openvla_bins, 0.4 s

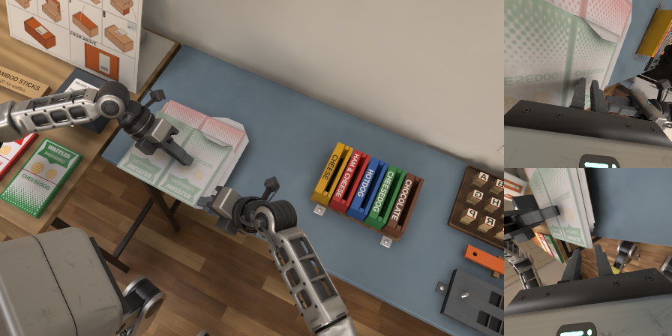R -94 83 896, -65 -4 76, 60 59 55, 26. L -154 -19 955, 62 57 54, 64 3 -77, 11. Base. Camera 906, 0 -41 -91

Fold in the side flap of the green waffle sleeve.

116 127 142 127 128 130 60 128 128 128 128 128 128 30 128 128 128
